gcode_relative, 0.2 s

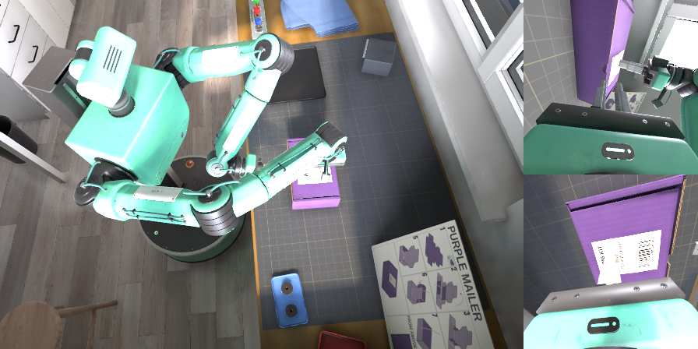R 661 92 92, 0 0 -100, -93 -37 -1, 0. L 524 37 102, 91 28 -32, 30 11 95, 16. Base. Camera 700 -398 1101, -21 37 -90, 94 33 -8

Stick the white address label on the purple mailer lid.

T1 G91 G1 X0.0 Y0.0 Z0.0 A0.0 B0.0 C0.0 S0.5
T2 G91 G1 X-2.6 Y0.1 Z-1.6 A-0.1 B0.8 C-0.7 S16.1
